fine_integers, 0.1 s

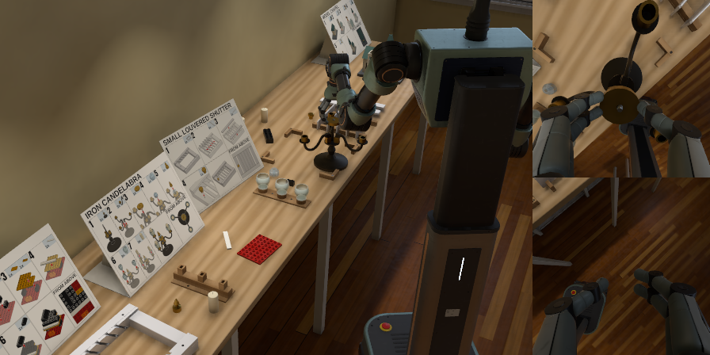R 464 -216 279, 35 2 -94, 32 -94 10, 35, tips 0 -26 146, 12 26 147, -12 25 146. L 552 312 203, 0 2 -100, 16 -99 -2, 45, tips 0 30 145, 12 -31 146, -12 -33 146. Base. Camera -1765 719 1424, 84 -5 -54, -6 -100 0
46427,-21633,27949,30065,5235,5540,3452,0,-2638,14553,1152,2565,14651,-1151,2481,14607,55162,31155,20265,-31155,-2442,-20,4510,0,3019,14540,1152,-3140,14639,-1151,-3262,14648,0,0,0

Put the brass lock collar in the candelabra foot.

46436,-21618,27950,30076,5235,5527,3462,0,-2635,14559,1152,2575,14646,-1151,2491,14602,55170,31101,18448,-31151,-2444,-43,3025,0,1684,14220,1152,-2134,14446,-1151,-2120,14445,5,-11,-1
